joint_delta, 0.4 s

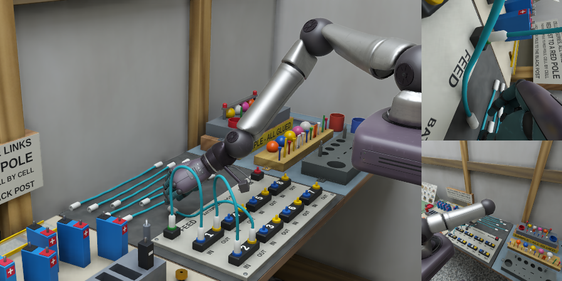R joints 28 87 43 94 -12 -23 -112, 615 133 44, 62 -15 -77, 24 97 0, 12, tips 15 27 125, 15 66 125, 6 43 74, -10 41 66, -22 39 59. Torso joints 888. Base. Camera -197 1218 714, 51 -79 -35, -83 -55 3

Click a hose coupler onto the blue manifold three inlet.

R503575496501427369464499t500500500i500500500m500500500l500500499 B500500500
